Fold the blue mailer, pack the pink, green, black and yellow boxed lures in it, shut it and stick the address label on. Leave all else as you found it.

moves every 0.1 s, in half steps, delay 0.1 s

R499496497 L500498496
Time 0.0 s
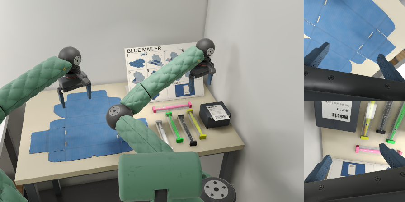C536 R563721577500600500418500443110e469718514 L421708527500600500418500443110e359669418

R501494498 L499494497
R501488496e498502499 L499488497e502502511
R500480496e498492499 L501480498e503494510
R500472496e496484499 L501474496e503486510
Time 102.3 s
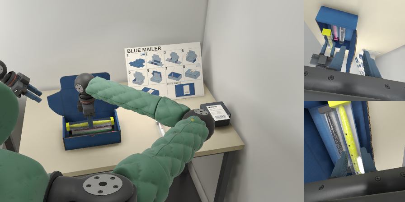C536 R434735522500600500522500403031e542678454 L379710537565574516477500597039e257649437

hold
R501526496
R503554497
R503560499
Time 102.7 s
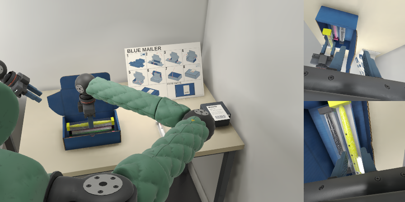C536 R434739522500600499522499403031e541681453 L379710537565574516477500597039e257649437

R503548499
R501536496e487516501
R501526496
R501512498
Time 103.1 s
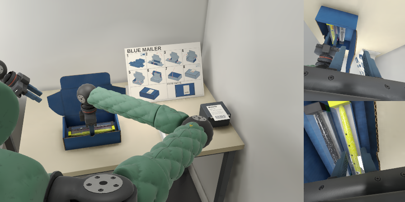C536 R435750522500600500522500402031e541685452 L379710537565574515477500597039e257649437

hold
hold
R503496499500500500510
R503496499500500500509
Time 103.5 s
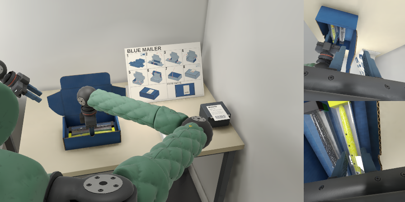C536 R435751522500600500522500402030e540685452 L379710537565574516477500597039e257649437

hold
hold
R501490496
R501456498
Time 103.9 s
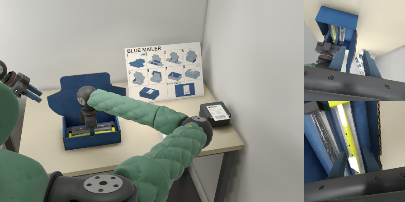C536 R435751522500600500522500402039e540685452 L379710537565574516477500597039e257649437

R504420500
R521404506500500506500
R543412510498500512500
R575432521494500521500e552480474
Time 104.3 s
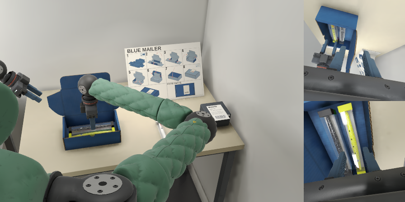C536 R439733523496600499522500402039e546678451 L379710537565574516477500597039e257649437

R598452530493500530500e564492460
R613460535492500533500e565500451
R611460534492500533500
R608458536493500531500
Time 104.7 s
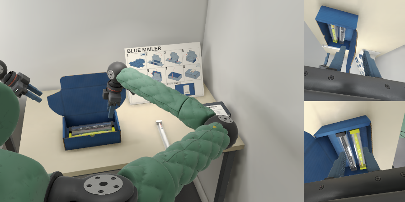C536 R461723531473596494522500403039e562676440 L379710537565574516477500597039e257649437

R603458540493500531500
R583458558493500536500
R559456577492500540500
R522462585491500535500e442508549
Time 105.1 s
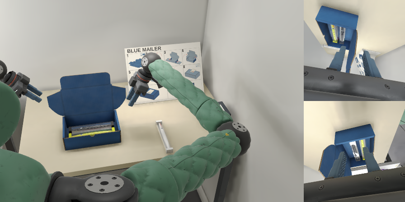C536 R480714544448585488523500403039e565678437 L379710537565574516477500597039e257649436

R491472582494502528500e426504562
R481478563497502520500
R486482539498500512500
R493488514
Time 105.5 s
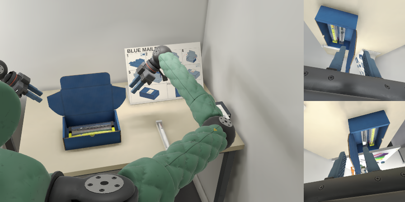C536 R478710558435575485522500403039e555678445 L379710537565574515477500597039e257649437

hold
R501498496
hold
hold
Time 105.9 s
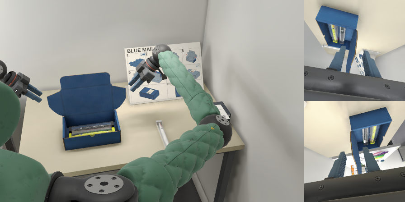C536 R478710559435575485522500403039e554678446 L379710537565574516477500597039e257649436

R500498500
R492506497 L509506499
R479520492 L521520501
R469532491 L533530504
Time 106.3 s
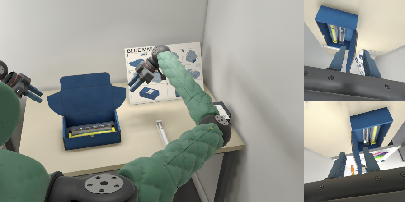C536 R476712558435575485522500403039e553679446 L381712537565574515477500597039e258651438

R469534493 L535534504500502500500
R467534492 L537534505e540520536
R467536490 L535534504e539520533
R476526491 L527524501
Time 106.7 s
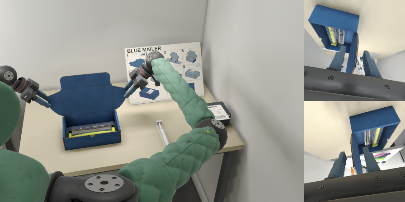C536 R468720557435575485522500403039e550684446 L389720539566574515478500598039e264654443

R489510494 L513512499
hold
hold
hold
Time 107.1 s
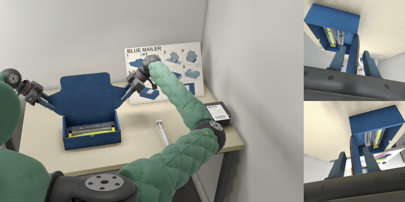C536 R467722557435575485522500403039e550685446 L390722539566574515478500598039e265655444

hold
hold
L503496499
hold
hold
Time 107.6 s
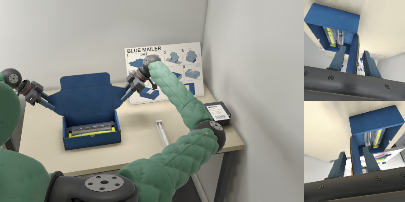C536 R467722557435575485522500403039e550685446 L390722539565574515478500598039e265655444

hold
R501496498500500500461 L500496496500500500460
hold
L501496498
hold
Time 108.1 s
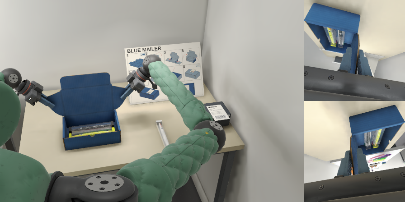C536 R467722557435575485522500403002e550685446 L390722539566574515478500598002e265655444

hold
hold
R500496494500512500500 L503496492500490500500
R501496485500530500500e523510479 L505498487499470502500
R501496479502542501500e538512465 L509498482499458502500
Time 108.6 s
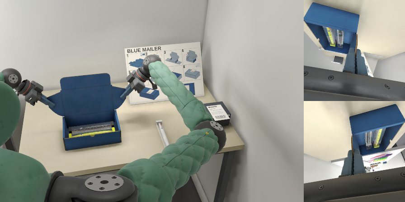C536 R467722556434575489516500401002e554686443 L390722539565574519472500596002e263652443

R499496478502546501500e538512465 L509498480499454502500
R499496480500546500500e533510469 L511498483499454502500e509502505
R496498482500546500500e531506469 L513500483499454502500e510530508
R494498483502546501500 L512502485499454502500
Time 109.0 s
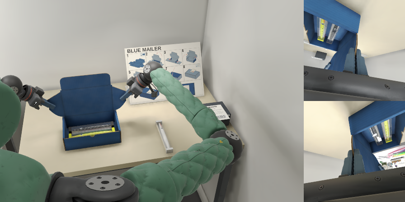C536 R467722552434574512481500402002e566686433 L392721535554574540441500581002e262650442

R492498482504548501500 L514500484502452501500
R492500480506546502500 L517502483504454501500
R493500478506544502500 L518502485506454502500
R491500479506544502500 L517502487506454500500
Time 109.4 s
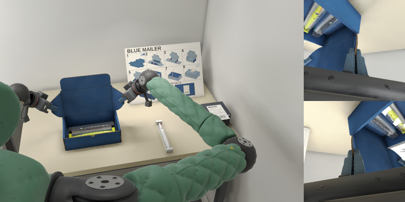C536 R466722548443573537448502415002e573686425 L395722532537573558417498555002e265658444

R488502481507544505500 L517502487506454500500e548542532
R487502483507544505500 L517502487507456498500e553540535
R485504482509544505500 L519504490510456497500e559542537
R485506482510544508500 L519506490511456498500e563544536
